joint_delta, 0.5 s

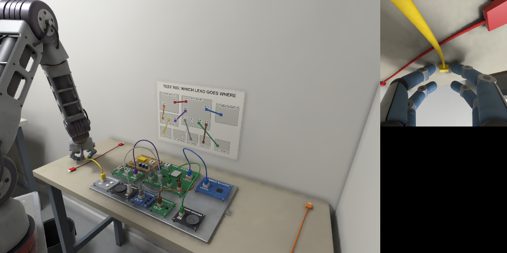R joints -49 34 131 -46 -25 -72, 592 456 26, 11 59 -80, -98 18 0, 26, tips 19 -21 147, 18 21 147, -18 21 147, -18 -21 147. Torso joints 369. Base. Camera 435 -581 531, 57 74 -35, 80 -60 3

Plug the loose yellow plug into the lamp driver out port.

R500501500502500498474t500511500i500490500m500489500r500510500 B500500500
